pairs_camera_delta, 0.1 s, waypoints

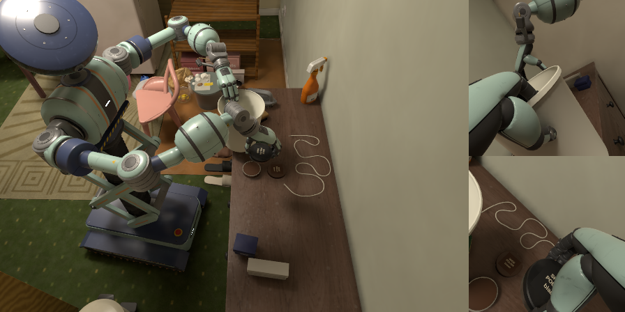R 88 -18 1051, -9 63 77, 98 -7 17, 69, tips 16 6 124, 21 90 125, 3 89 125, -13 85 122. L -24 -209 1205, 17 88 44, -29 -39 88, 0, tips 15 -41 123, 21 -57 124, 4 -51 125, -13 -51 122. Camera 1043, -3 -60 -80

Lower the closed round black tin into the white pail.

R: position x=-34 y=-77 z=-32 rotation rx=-2.0 ry=-8.2 rz=-5.3 grip=-14 thumb thumb_x=-1 thumb_y=+16 thumb_z=+0 index index_x=+0 index_y=-8 index_z=+0 middle middle_x=+0 middle_y=-8 middle_z=-1 ring ring_x=+0 ring_y=-1 ring_z=+0 | L: position x=+0 y=-1 z=-1 rotation rx=+0.0 ry=-0.2 rz=-0.6 thumb thumb_x=-2 thumb_y=-17 thumb_z=-7 index index_x=-1 index_y=+10 index_z=-4 middle middle_x=+1 middle_y=+11 middle_z=-6 ring ring_x=+1 ring_y=+3 ring_z=-2
